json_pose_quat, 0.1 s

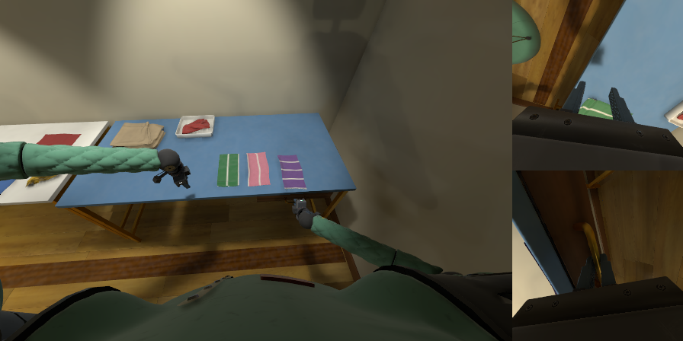R 608 -278 727, 79 0 -62, -62 -1 -79, 12. L 636 313 959, 17 0 -99, 93 33 16, 44. Base. Camera 136 -4 1668, 61 -4 -79, -6 -100 0
{"right": {"position": [0.608, -0.278, 0.727], "rotation": [0.309, -0.638, 0.633, -0.310], "gripper": 0.012}, "left": {"position": [0.636, 0.313, 0.959], "rotation": [0.071, 0.575, 0.814, 0.049], "gripper": 0.044}, "base": [0.000, 0.000, 0.000]}

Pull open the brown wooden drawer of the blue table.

{"right": {"position": [0.599, -0.278, 0.727], "rotation": [0.310, -0.637, 0.633, -0.312], "gripper": 0.006}, "left": {"position": [0.637, 0.313, 0.959], "rotation": [0.071, 0.575, 0.814, 0.050]}}
